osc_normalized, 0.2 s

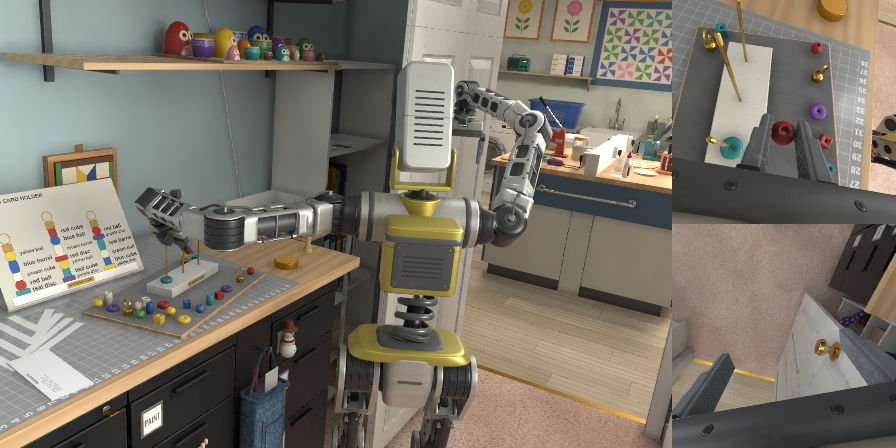R 471 -173 394, 0 0 -100, 0 100 0, 110. L 168 601 148, 60 -30 -74, -45 -89 0, 24. Base. Camera -1425 215 719, 96 -1 -29, 1 -100 7

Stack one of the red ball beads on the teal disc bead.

[0.000, 0.000, 0.000, 0.000, 0.000, 0.000, -1.00, -0.054, 0.253, 0.134, 0.001, 0.001, 0.117, 1.00, 0.000, 0.000, 0.000]
